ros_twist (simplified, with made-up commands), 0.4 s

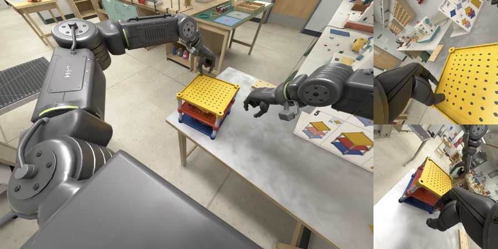R 497 9 213, 10 -2 -100, 35 94 2, 14, tips 13 20 104, 13 58 105, 5 37 62, -9 34 55, -18 33 50. L 613 251 222, 0 0 -100, -80 60 0, 14, tips 13 -21 105, 13 -58 106, 5 -36 62, -8 -34 56, -18 -33 50. Base. Head 32 54. Camera 116 40 561, 49 31 -81, 53 -85 0

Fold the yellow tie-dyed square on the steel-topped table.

right_twist: {linear: {x: 0.041, y: -0.030, z: -0.019}, angular: {x: 0.05, y: 0.05, z: -0.69}}
right_gripper: {position: 0.015}
right_thumb: {thumb_x: 0.000, thumb_y: 0.000, thumb_z: 0.000}
right_index: {index_x: 0.000, index_y: 0.000, index_z: 0.000}
right_middle: {middle_x: 0.000, middle_y: 0.000, middle_z: 0.000}
right_ring: {ring_x: 0.000, ring_y: 0.000, ring_z: 0.000}
right_little: {little_x: 0.000, little_y: 0.000, little_z: 0.000}
left_twist: {linear: {x: -0.028, y: -0.030, z: -0.001}, angular: {x: 0.00, y: 0.00, z: 0.11}}
left_gripper: {position: 0.014}
left_thumb: {thumb_x: 0.000, thumb_y: 0.000, thumb_z: 0.000}
left_index: {index_x: 0.000, index_y: 0.000, index_z: 0.000}
left_middle: {middle_x: 0.000, middle_y: 0.000, middle_z: 0.000}
left_ring: {ring_x: 0.000, ring_y: 0.000, ring_z: 0.000}
left_little: {little_x: 0.000, little_y: 0.000, little_z: 0.000}
cmd_vel: {linear: {x: 0.000, y: 0.000}, angular: {z: 0.000}}
head: {pan: 0.00, tilt: 0.00}
